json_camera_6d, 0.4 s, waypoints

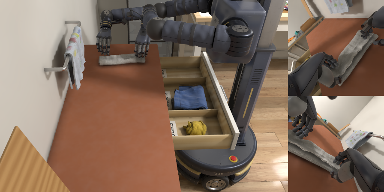R -200 -237 1497, -3 97 22, 3 22 -97, 26, tips 15 27 124, 21 67 125, 4 67 125, -13 68 122, -27 69 109. L -26 -235 1491, -7 74 67, 24 -64 73, 36, tips 15 -22 124, 21 -72 125, 4 -72 125, -12 -72 122, -28 -74 109. Base. Camera 1550, 0 -77 -63
{"right": {"position": [-0.200, -0.237, 1.497], "rotation": [0.999, 0.027, 0.034, 0.027, 0.223, -0.975], "gripper": 0.026, "thumb": [0.015, 0.027, 0.124], "index": [0.021, 0.067, 0.125], "middle": [0.004, 0.067, 0.125], "ring": [-0.013, 0.068, 0.122], "little": [-0.027, 0.069, 0.109]}, "left": {"position": [-0.026, -0.235, 1.491], "rotation": [-0.967, -0.214, 0.135, 0.244, -0.639, 0.729], "gripper": 0.036, "thumb": [0.015, -0.022, 0.124], "index": [0.021, -0.072, 0.125], "middle": [0.004, -0.072, 0.125], "ring": [-0.012, -0.072, 0.122], "little": [-0.028, -0.074, 0.109]}, "base": [0.000, 0.000, 0.000]}

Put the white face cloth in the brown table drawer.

{"right": {"position": [-0.196, -0.243, 1.508], "rotation": [0.999, 0.042, 0.027, 0.015, 0.265, -0.964], "gripper": 0.025, "thumb": [0.015, 0.027, 0.124], "index": [0.021, 0.067, 0.125], "middle": [0.004, 0.067, 0.125], "ring": [-0.012, 0.068, 0.122], "little": [-0.027, 0.070, 0.109]}, "left": {"position": [-0.028, -0.245, 1.503], "rotation": [-0.970, -0.201, 0.137, 0.240, -0.709, 0.663], "gripper": 0.036, "thumb": [0.015, -0.022, 0.124], "index": [0.021, -0.072, 0.125], "middle": [0.004, -0.072, 0.125], "ring": [-0.012, -0.072, 0.122], "little": [-0.028, -0.074, 0.109]}, "base": [0.000, 0.000, 0.000]}
